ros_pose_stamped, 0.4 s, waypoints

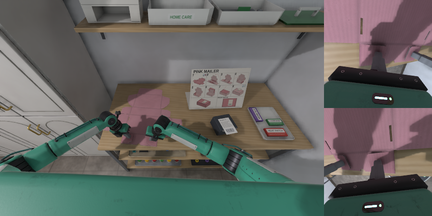R 461 86 22, 3 34 -94, -7 -94 -34, 0. L 472 235 23, -3 -34 -94, -8 -94 34, 0. Base. Head 2 52. Camera 129 4 779, 61 2 -79, 4 -100 0
right_pose: {position: {x: 0.4611, y: 0.0861, z: 0.0220}, orientation: {x: -0.984, y: 0.036, z: -0.007, w: 0.172}}
right_gripper: {position: 0.0000}
left_pose: {position: {x: 0.4720, y: 0.2352, z: 0.0230}, orientation: {x: 0.984, y: -0.041, z: -0.008, w: 0.172}}
left_gripper: {position: 0.0000}
base: {forward: 0.0000, left: 0.0000, turn_left: 0.000}
head: {pan: 0.038, tilt: 0.909}

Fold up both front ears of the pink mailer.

right_pose: {position: {x: 0.4606, y: 0.0708, z: 0.0477}, orientation: {x: -0.984, y: 0.036, z: -0.006, w: 0.175}}
left_pose: {position: {x: 0.4741, y: 0.2514, z: 0.0491}, orientation: {x: 0.984, y: -0.041, z: -0.009, w: 0.174}}
base: {forward: 0.0002, left: 0.0002, turn_left: 0.000}
head: {pan: 0.039, tilt: 0.908}
